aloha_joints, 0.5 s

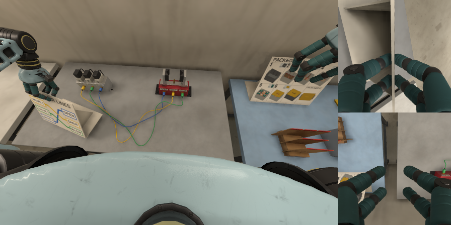R joints 143 78 -116 111 -70 110 125, 381 -359 1269, 0 0 -100, 0 100 0, 24, tips 19 -20 131, 19 20 131, -19 20 131, -19 -20 131. L joints 93 77 -103 74 82 -107 -22, 358 579 1075, -46 16 -88, -83 27 48, 0, tips 19 4 129, 19 -8 130, -19 -8 131, -19 4 131. Torso joints 832. Base. Camera 114 5 1510, 43 3 -90, 7 -100 0
[1.622, 1.342, -1.799, 1.286, 1.436, -1.867, -0.392, 0.00, 0.019, 0.004, 0.129, 0.019, -0.008, 0.130, -0.019, -0.008, 0.131, -0.019, 0.004, 0.131, 2.495, 1.357, -2.032, 1.945, -1.230, 1.917, 2.174, 0.22, 0.019, -0.020, 0.131, 0.019, 0.020, 0.131, -0.019, 0.020, 0.131, -0.019, -0.020, 0.131, 0.832, 0.000, 0.000, 0.000]

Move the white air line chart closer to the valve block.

[1.624, 1.250, -1.794, 1.442, 1.591, -1.905, -0.043, 0.00, 0.019, -0.020, 0.112, 0.019, 0.032, 0.098, -0.019, 0.031, 0.097, -0.019, -0.035, 0.097, 2.497, 1.357, -2.030, 1.943, -1.228, 1.920, 2.174, 0.22, 0.019, -0.019, 0.130, 0.019, 0.021, 0.131, -0.019, 0.021, 0.131, -0.019, -0.020, 0.131, 0.831, 0.000, 0.000, 0.001]
